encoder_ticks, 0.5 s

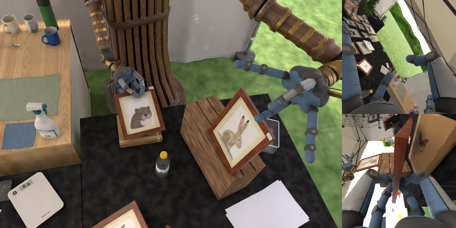R joints 4 -44 1 96 -34 35 -108, 370 -188 127, 96 23 -15, -27 67 -70, 16, tips 0 -22 175, 15 2 169, -1 14 169, -20 -7 174. L joints -26 82 97 52 -9 -110 88, 906 -53 630, 9 -99 -11, 21 -9 97, 60, tips 0 40 178, 146 0 158, 0 -40 179, -146 0 158. Torso joints 490. Camera 1116 -469 1154, -47 30 -83, 44 89 7
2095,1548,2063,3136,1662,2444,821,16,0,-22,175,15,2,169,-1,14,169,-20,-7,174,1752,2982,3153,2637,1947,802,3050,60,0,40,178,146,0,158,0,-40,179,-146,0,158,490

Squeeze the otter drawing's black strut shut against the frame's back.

2094,1574,2063,3085,1650,2416,818,1,3,-12,170,-1,-16,157,-9,-5,153,-3,16,163,1752,2982,3153,2636,1947,802,3050,60,0,40,178,146,0,158,-1,-41,178,-146,0,158,490
